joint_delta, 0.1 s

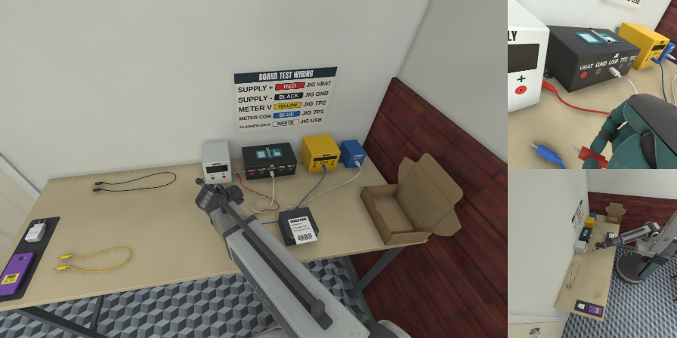R joints -35 77 77 -41 -64 108, 622 273 58, 25 19 -95, 61 -80 0, 0, tips 18 37 104, 19 57 103, 7 32 70, -8 28 64, -17 31 56. Torso joints 688. Base. Head 0 46. Camera 34 172 849, 69 0 -72, 0 -100 0

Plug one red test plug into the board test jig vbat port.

R519506493498391593500t502515490i503488493m500500500r500500500l501500501 B500500500 E499500
